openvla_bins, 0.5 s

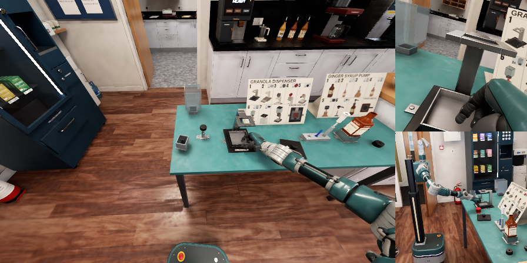R 261 66 755, -42 33 84, 7 -91 40, 6, tips 15 31 124, 15 62 125, 6 43 72, -10 40 64, -22 39 59. Base. Camera 643, 0 -69 -73

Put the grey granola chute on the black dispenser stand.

150 132 93 128 128 128 17 128 128 128 128 128 128 128 129 129 128 128 129 128 128 128 128 128 128
